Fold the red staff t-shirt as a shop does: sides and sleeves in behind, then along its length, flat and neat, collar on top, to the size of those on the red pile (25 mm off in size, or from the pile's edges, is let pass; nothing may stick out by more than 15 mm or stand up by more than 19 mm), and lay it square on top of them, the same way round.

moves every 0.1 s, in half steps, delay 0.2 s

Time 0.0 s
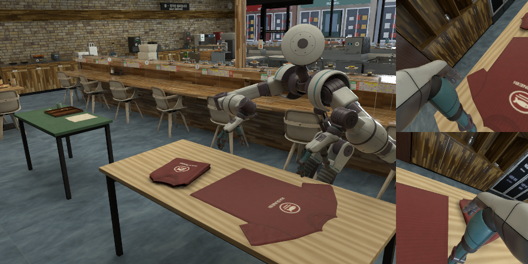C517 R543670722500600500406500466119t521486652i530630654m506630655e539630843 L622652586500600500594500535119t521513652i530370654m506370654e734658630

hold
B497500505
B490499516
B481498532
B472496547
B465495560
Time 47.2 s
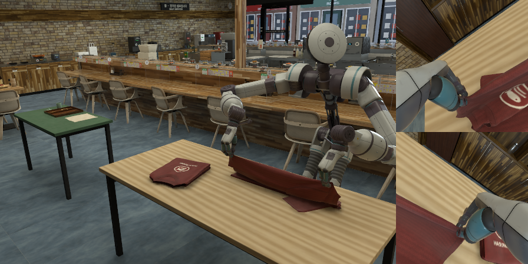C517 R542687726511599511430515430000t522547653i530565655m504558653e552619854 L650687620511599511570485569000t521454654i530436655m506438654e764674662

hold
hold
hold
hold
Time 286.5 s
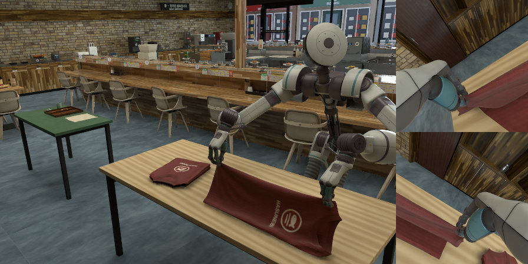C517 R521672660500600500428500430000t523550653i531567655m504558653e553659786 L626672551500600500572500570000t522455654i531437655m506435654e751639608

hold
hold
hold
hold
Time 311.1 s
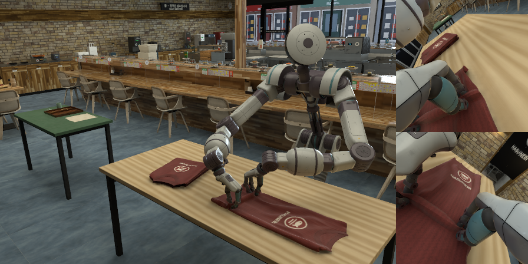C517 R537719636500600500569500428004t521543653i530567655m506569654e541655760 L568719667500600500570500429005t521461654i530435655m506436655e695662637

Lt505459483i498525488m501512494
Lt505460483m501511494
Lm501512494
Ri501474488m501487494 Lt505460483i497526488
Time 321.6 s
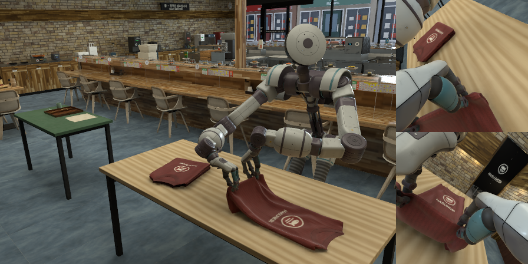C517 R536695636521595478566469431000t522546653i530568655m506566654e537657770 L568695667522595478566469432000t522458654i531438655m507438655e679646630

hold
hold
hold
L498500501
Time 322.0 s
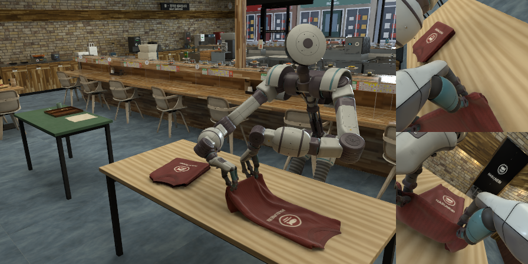C517 R536695636521595478566469431000t522546653i530568655m506566654e537657770 L568695667522595477566469432000t522458654i531438655m507438655e678646630

hold
hold
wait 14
R493502507499500498500 L493502507
R485504514498500497500 L485502514499500498500
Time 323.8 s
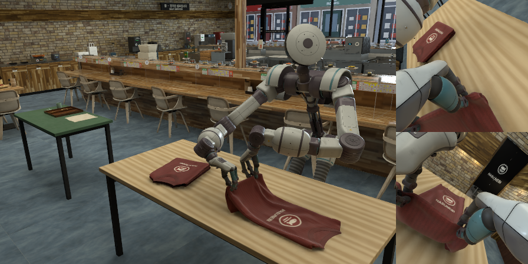C517 R536695637521595478566469431000t522546653i530568655m506566654e537657770 L567695667522595477566469432000t522458654i531438655m507438655e678646630

R481504519498500497500i498473487 L483504518498500497500
R483502518 L483504518
R485502517498500497500e493498514 L483504518496500498500
R485502514 L485502514
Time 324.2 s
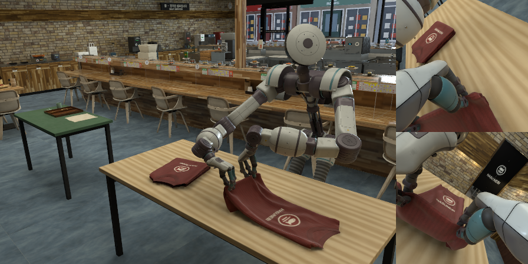C517 R532696640523595477565467432000t522547653i531568655m506566654e536658773 L564696671523594477566467432000t522458654i531438655m507438655e673647632

R489502509m501487494 L490500511
hold
hold
Ri497473487
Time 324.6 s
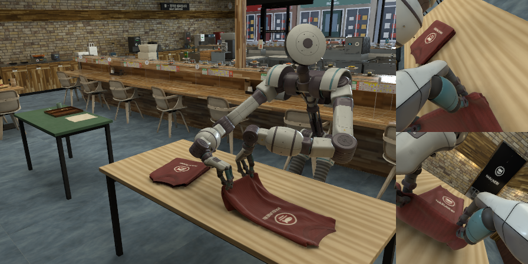C517 R531696642524594476565466432000t523547653i532568655m505564654e535657774 L562696673524594475566466433000t522458654i531438655m507438655e670647633

hold
hold
hold
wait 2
R499494503 L498494501
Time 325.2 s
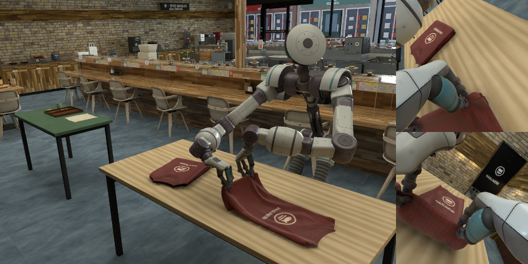C517 R531696642524594476565466432000t522547653i530568655m505564654e535657774 L562696673524594475566466433000t522458654i531438655m507438655e670647633

R496486505 L497488502
R493482504i499472487 L496484505
R495484503 L496484505
R498486504 L495484503
R498486504 L497484502
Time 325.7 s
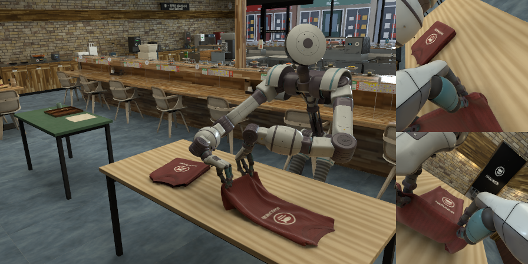C517 R530694643524594476565466432000t522547653i530568655m505564654e534656775 L561694674524594475566466433000t522458654i531438655m507438655e669646633

R497490502 L498490501
L498496501
hold
hold
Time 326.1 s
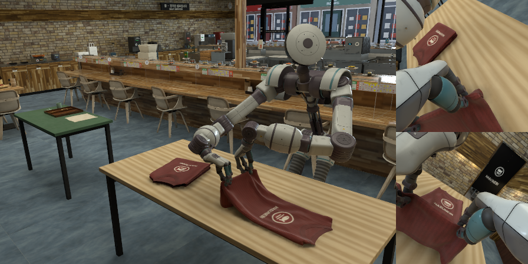C517 R529691643524594476565466432000t522547653i529568655m505564654e534656776 L561691674524594475566466433000t522458654i531438655m507438655e668645633

hold
hold
hold
hold
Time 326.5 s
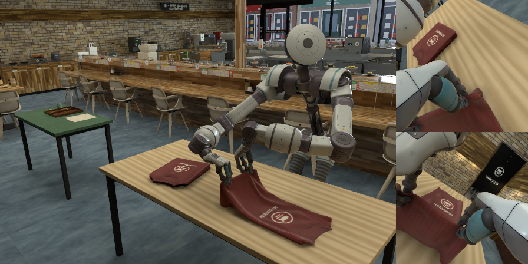C517 R529691643524594476565466432000t522547653i529568655m505564654e534656776 L561691674524594475566466433000t522458654i531438655m507438655e668645633

hold
hold
hold
hold
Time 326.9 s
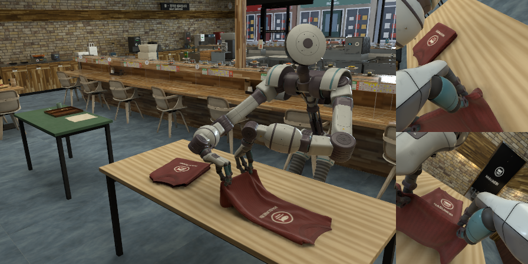C517 R529691643524594476565466432000t522547653i529568655m505564654e534656776 L561691674524594475566466433000t522458654i531438655m507438655e668645633

hold
hold
hold
hold
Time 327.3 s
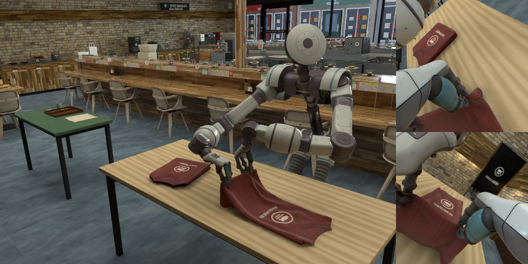C517 R529691643524594476565466432000t522547653i529568655m505564654e534656776 L561691674524594475566466433000t522458654i531438655m507438655e668645633

hold
hold
R503498498497500499500 L503498498498500497500
R506498494495500496500 L507496496497500495500
R509496492493500493500 L509494492493500493500
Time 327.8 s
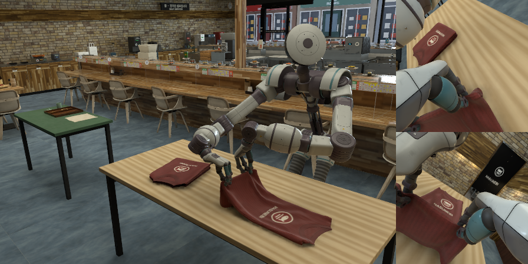C517 R530691643524594475565465432000t522547653i529568655m505564654e534656776 L561691674524594475565465433000t522458654i531438655m507438655e668645633

R511494488490500492500 L511496488490500492500
R515494486489500490500 L513496487489500490500
R515496483488500489500 L516496485488500489500
R515498483488500489500 L515496483487500487500
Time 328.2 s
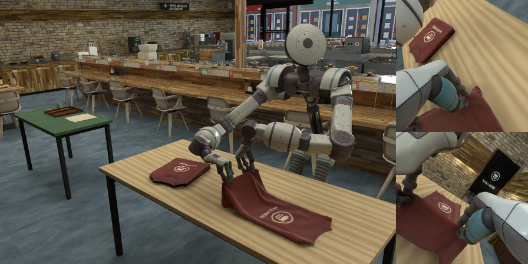C517 R532690640529590469563457435000t522547653i529568656m505564654e536659775 L564690671530591469563457435000t522458654i531438655m507438655e667643632

R515500483488500489500 L515498483488500486500
R517500482487500487500 L515500483488502486500
R518502484488500489500 L517498482488502489500e491480494
R518502484488500489500 L518500484488500489500e494480494
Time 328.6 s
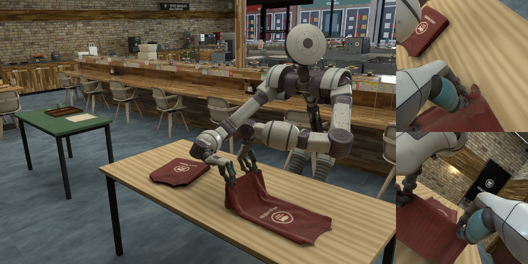C517 R536689636537584461559446439000t522547653i529568656m505564654e540663772 L567689667538584462559446439000t522459654i531438655m507438655e664639632

R517500482488500489500 L518500484488500489500
R515502483489500490500 L516500485489500490500
R515504486492500491500 L515502486492500491500
R511502488493500493500 L510502489493500493500
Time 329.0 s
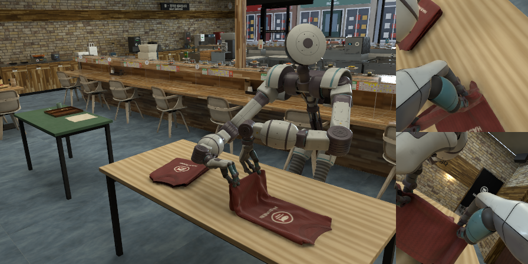C517 R540690632544578455554437444000t522547653i529568656m505564654e545667770 L571689663544578455554437444000t522459654i531438655m507438655e663636631

R507500493495500496500 L506500491494500494500
R505500497
hold
hold
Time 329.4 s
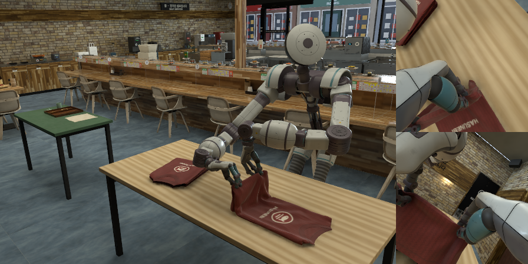C517 R542690631546574452552433447000t522547653i529568656m505564654e547668768 L573689661547574452552433447000t522459654i531438655m507438655e663635631

hold
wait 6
R497504502 L498504504
R493506507 L495508508
R489510512 L490510511
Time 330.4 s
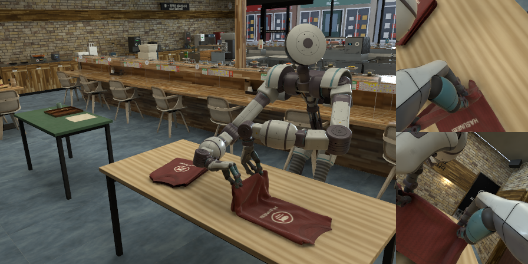C517 R542690631546575452552433447000t522547653i529568656m505564654e547668768 L573689662547574452552433447000t522459654i531438655m507438655e662635631

R485510514e493500512 L485510514
R483512518e492498513 L481512519
R480514520e493500514 L479514523
R478514521e494500513 L478512521
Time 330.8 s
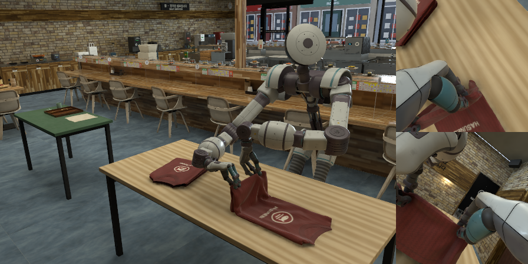C517 R539692633546574452552433447000t522547653i529568656m505564654e546668770 L571692664547574452552433447000t522459654i531438655m507438655e659637633

R478514524 L478512521
R478510521 L478510521
R478512521 L481514522
R478514521 L481514522
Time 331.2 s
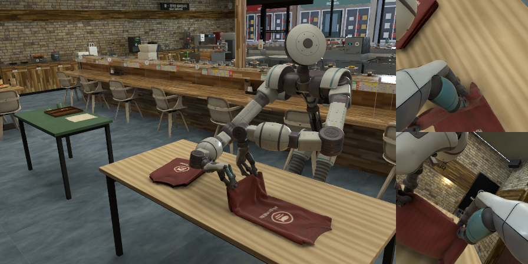C517 R535694638546574452552433447000t522547653i529568656m505564654e545669773 L566694669547574452551433447000t522459654i531438655m507438655e654638636

R478514521 L481514522
R481512519 L481512519
R485510517 L483512518
R489510512 L487508513
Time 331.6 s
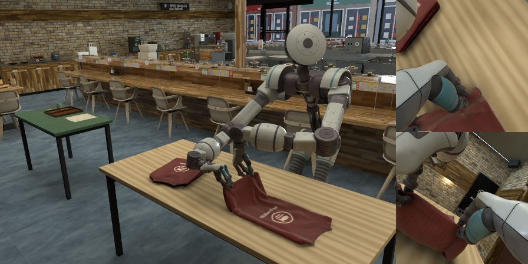C517 R530697642546574452552433447000t522547653i529568656m505564654e544669775 L562697673547574452551433447000t522459654i531438655m507438655e649640639

R491508508 L492506510
hold
L498502501
hold
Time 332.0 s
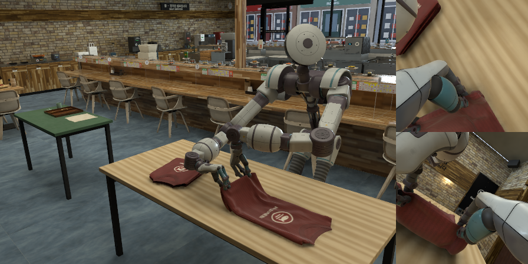C517 R528699645546574452552433447000t522547653i529568656m505564654e544669776 L559699676547574452551433447000t522459654i531438655m507438655e647641641

L500500500
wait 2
R498502504 L497502502
R494506506 L494506506
R491510508 L492510510501500502500
R489512512501500502500 L490512511
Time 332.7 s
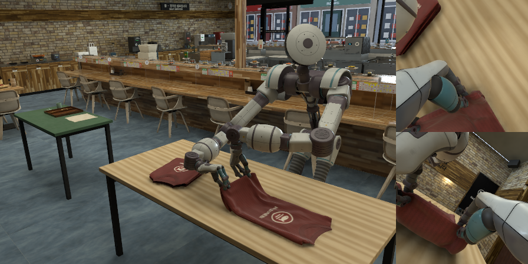C517 R527700645546575452552433447000t522547653i529568656m505564654e544669776 L559699676547574452552433447000t522459654i531438655m507438655e647642641

R487516516504500502500 L487516513501500502500
R485520517 L485520517502500503500
R482522516504500502500 L483522518502500503500e490506511
R484522515 L484522515504500502500
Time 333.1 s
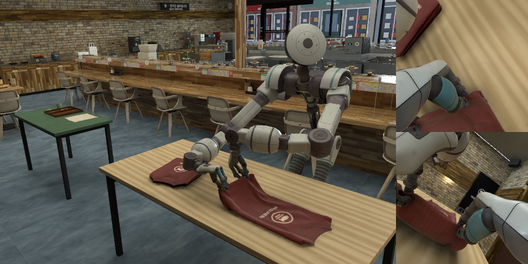C517 R525703648546576453553435446000t522547653i529568656m505564654e543669777 L556703679545576453553435446000t522459654i531438655m507438655e645644643

R484520515503500505500 L484520515505500504500
R487524516506500506500 L487524516506500506500
R485522514506500506500 L487522516504500507500
R485524514506500506500 L488524515504500507500
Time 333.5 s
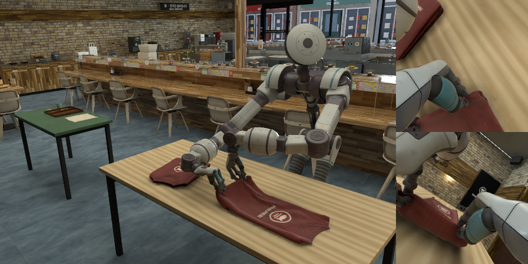C517 R522707651544578455554437444000t522547653i529568656m505564654e542668778 L553707682544578455554437444000t522459654i531438655m507438655e644646646

R485524514506500506500 L487524516506500506500
R487524513506500506500e491494508 L487524513506500506500
R490522511505500504500e492494505 L489522512
R492518510503500505500 L493520507502500503500
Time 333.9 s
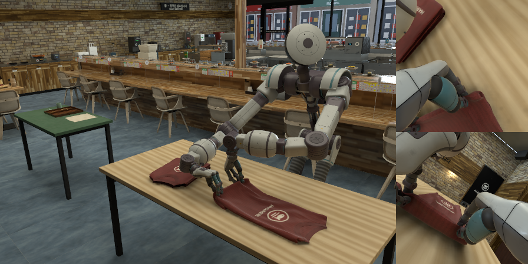C517 R518713654541581458556442441000t522547653i529568656m505564654e541667779 L550712686541581458557442442000t522458654i531438655m507438655e643649648

R493512507502500503500 L494512506503500505500
R496510505502500503500 L498510504
R498506501 L498506501
hold
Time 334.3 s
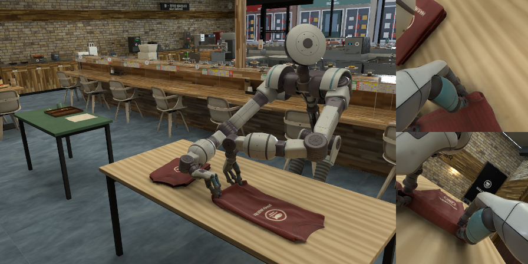C517 R517716656538584460558445440000t522547653i529568656m505564654e541667779 L548716687538584460558445440000t522458654i531438655m507438655e644651649

R498502501
hold
hold
hold
R500504500t504531486i499476489m501492495 L500502500t504462484i498522490m500509494
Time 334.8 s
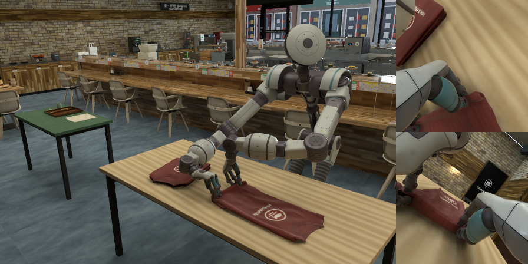C517 R517717657538584461559446440000t522547653i529568656m505564654e541667779 L548717687538584460558445440000t522458654i531438655m507438655e644651649

Rt501510495i500496496m501507499 L500504500t501484494i499498499m499493498
R500504500t499484500i499517499m501523501 L500504500t500509499i500478501m499479500
Rt499475501i498520500m501527501 Lt500520499i500473500m500473501
Rt500472501i499525499m500522500 Lt500525500i500476499m501480500
Rt500486501i500513500m500509500 Lt500514500i500486499m501488500
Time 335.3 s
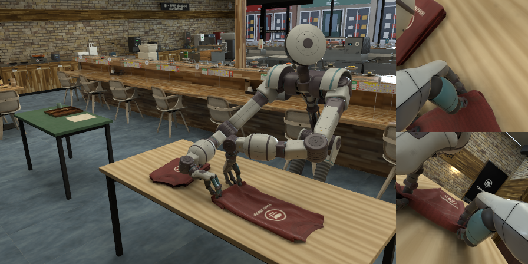C517 R517717657538584461558445440034t522533652i530585655m506589655e541667779 L548717687538583460558445440034t521470653i530416655m505415654e644652649

Rt500489501i500505500m500502500 Lt500504500i500491499m500491500
R498504501t500491501 L498504501502500499500t500499500i500492500m500493500
R497504502t500490501i500499500 L498502501m500494500
R497504502t500490501 L498502501i500494501m500494501
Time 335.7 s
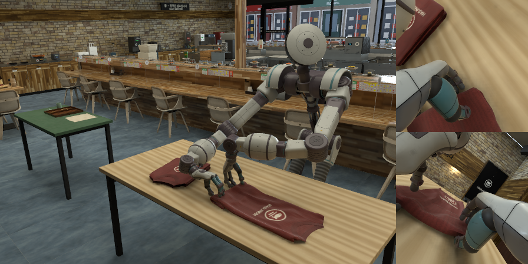C517 R517716656538584461559446440047t522526652i530594655m506594655e541667779 L548716687538584461559445440050t521478653i530409654m506408654e644652649

R497502502t499490501 L498500501i500494501
R498500501t499490501 L498498501
R498498501t499490501 L498496501
R498496501 L498496501m500499501
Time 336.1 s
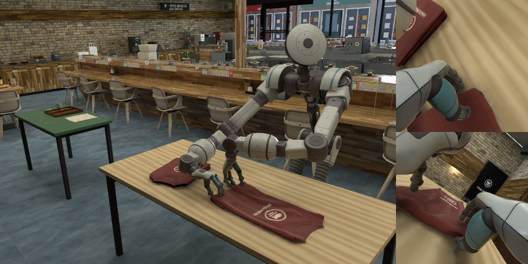C517 R516716657538584461559446440050t521523653i530593655m506594655e540667779 L548716688538584461558446440053t521477653i530405654m506404654e644651649

R497494502 L498492501m500502500
R498492501 L500490500i500500501m500504500
Rt500498500 Li500504500
R500498500t501504500
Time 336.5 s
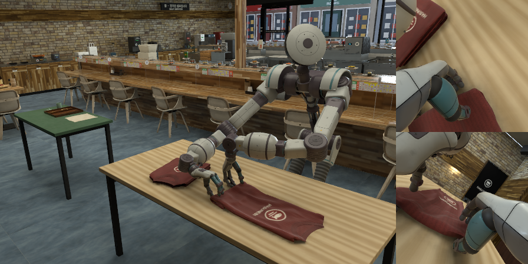C517 R516714657538584461559446440058t521516654i530593655m506594655e540667780 L548714688538584461558445440053t521477653i530402655m506405655e643651649

Rt501506500 L500500500
Rt501506500 Li500502500
Li500501500
R499494503 L498496501501500502500
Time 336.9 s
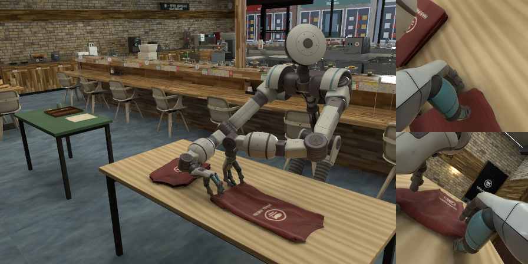C517 R516714657538584461559446440052t521521654i530593655m506594655e540667780 L548714688538584461558445440051t521477653i530406655m506406655e643651649

R498488504503500501500 L496490505
R494482506505500504500 L494482506502500503500
R494478506505500504500 L494476506505500504500
R496474505506500506500 L496474505507500507500
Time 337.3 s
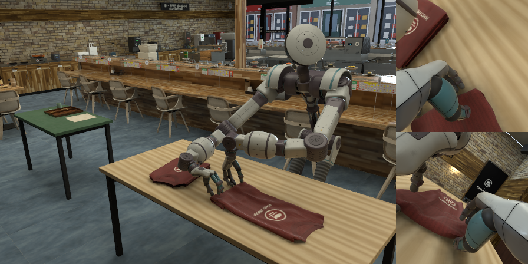C517 R515712658537585462559447439051t522522654i530593655m506594655e539666782 L547712689537585462559447439051t521477653i530407655m506406655e643650649

R497472502507500507500 L498472504507500507500e513492487
R502470496508500509500 L502472496510500508500e521492481
R510470489511500510500 L508470490512500511500
R519472478513500513500 L519474478513500513500
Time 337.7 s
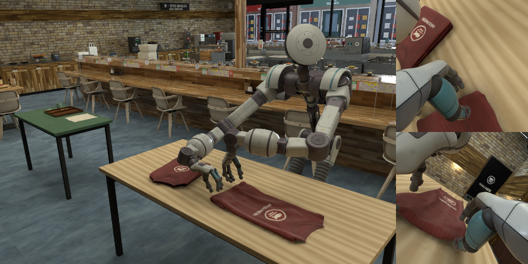C517 R515706658532589467562454436051t522522654i530593655m506594655e536663784 L546706689532589467562454436051t521477653i530407655m506406655e646649646

R527474468513500513500 L527476468513500513500
R533478462513500513500e490476478 L534478461515500512500
R536482460512500511500e491476472 L536484460512500511500
R534488461512500511500 L536490460512498511500
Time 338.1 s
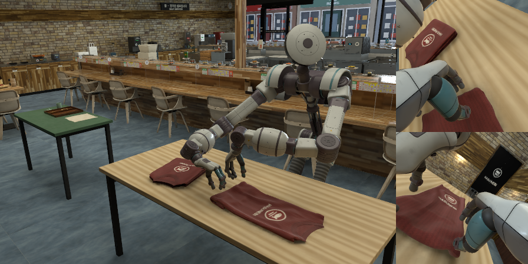C517 R520701652522595477566468432051t522522654i530593655m506594655e534659781 L552700683522595477566468432051t521477653i530407655m506406655e658650640

R534496464511500510500 L533496462511498510500
R532498465508500509500 L531498463510500508500
R529500464508500509500 L532502465510500508500
R531502463508500509500 L532502465510500508500
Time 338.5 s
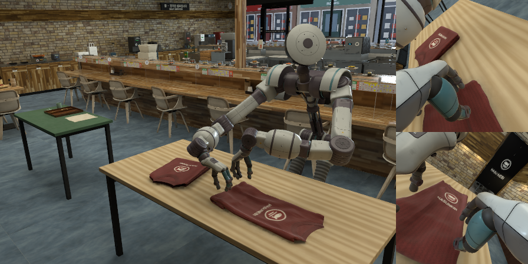C517 R526700645516597483567477430051t522522654i530593655m506594655e534655774 L558700676516597483568477430051t521477653i530407655m506406655e672651635

R533500462508500509500 L533502462507500507500
R534504464507500507500 L531504463507500507500
R532504465507500507500 L532504465509500506500
R529504464508500509500e508482461 L531508468510500508500
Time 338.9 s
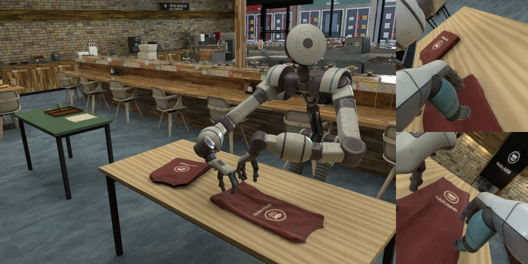C517 R533700637510599489569485429051t522522654i530593655m506594655e536653766 L564700668510599489569485429051t521477653i530407655m506406655e684653633

R529504464508500509500e510480460 L530506466508500509500
R530506469507500507500e512486464 L530508466507500507500
R529508471507500507500 L526508471507500507500
R522514476506500506500 L521514477506500506500
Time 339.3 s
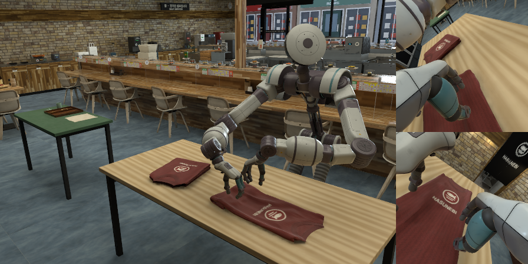C517 R540702630504600496569495428051t522522654i530593655m506594655e538650758 L571701661504600496569494428051t521477653i530407655m506406655e695653632

R519518481505500504500 L519518481504500502500
R513520487502500503500 L513520484504500502500
R510520489 L511522491
R507516493501500502500 L507516493501500502500e513498498
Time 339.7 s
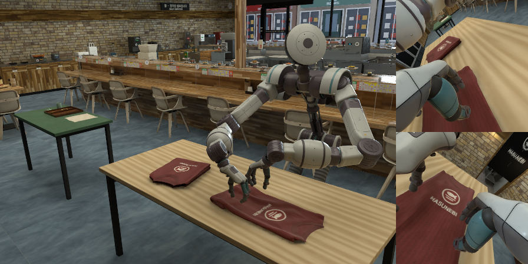C517 R543705626501600499569499428051t522522654i530593655m506594655e542649752 L575705657501600499569498428051t521477653i530407655m506406655e701655632

R506510494 L506510494
hold
R502502499
R500500500
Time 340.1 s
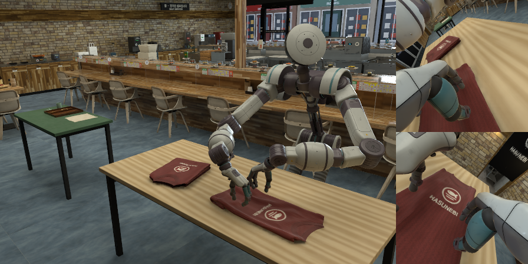C517 R544708625500600500569500428051t522522654i530593655m506594655e543650751 L576708656500600500569499428051t521477653i530407655m506406655e703655632

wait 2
R500502500 L500504500
R500506500 L502506499
R499510498 L502510499
R499514498 L502512499
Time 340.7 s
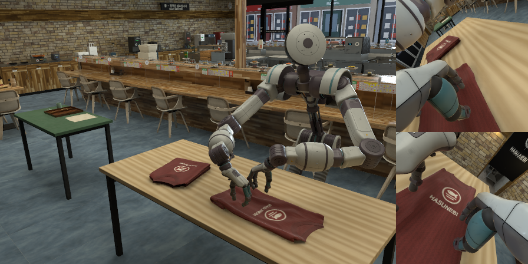C517 R544708625500600500569500428051t522522654i530593655m506594655e543650751 L576708656500600499569499428051t521477653i530407655m506406655e703655632

R499516498 L503516501
R498518501 L503518501
R497518499 L503520501
R497520499 L502520499
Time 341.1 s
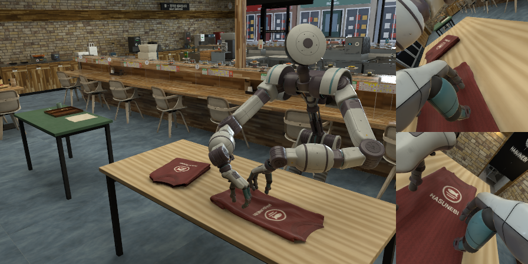C517 R544711625500600500569500428051t522522654i530593655m506594655e544651750 L576711656500600499569499428051t521477653i530407655m506406655e704656633

R500520500 L502518499
R500520500 L502518499
R500518500 L500518500
R500516500 L500518500
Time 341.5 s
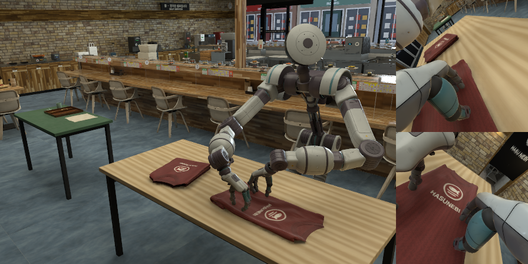C517 R544716625500600500569500428051t522522654i530593655m506594655e546652749 L577715656500600499569499428051t521477653i530407655m506406655e704658634

R500516500 L500516500
R500514500 L500516500
R500512500 L500512500
R500510500 L500508500
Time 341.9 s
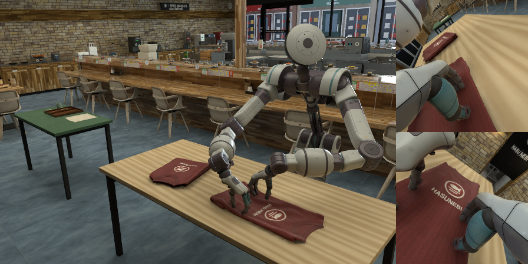C517 R544719625500600500569500428051t522522654i530593655m506594655e547653749 L577718656500600500569499428051t521477653i530407655m506406655e704659635

L502506499
Rt500501499
hold
hold
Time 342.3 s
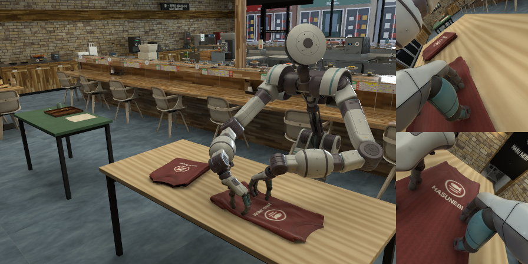C517 R544720625500600500569500428051t522522653i530593655m506594654e547654749 L577719656500600500569500428051t521477653i530407655m506407655e704659635

Rm500499500
Rt499501500 Lt500500501
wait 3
Ri501500500
Lt500498500i500501500m499501500
Rt500503500i500496500m500496500 L500506500t500495499i500504500m500504500
Rt500504500i500495500m500495500 Lt500493499i500505500m500505500
Rt500504500m500495500 Li500505500m500505500
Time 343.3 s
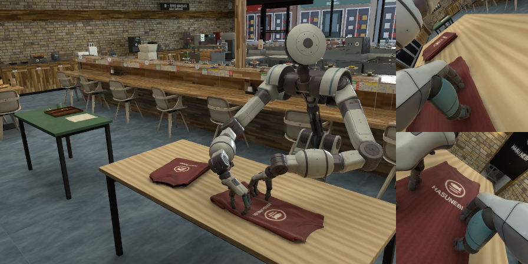C517 R544720624500600499569499428047t521524653i530591655m506591654e547654749 L577719656500600500569500428046t521475653i530409655m506409654e704659635

Rt500504500i500495500m500495500 Li500505500m500505500
Rt500504500i500495500m500495500 Lt500496500i500505500m500505500
Ri500495500m500495500 Li500505500m500505500
Rt500504500i500495500m500495500 Lt500496500i500505500m500505500
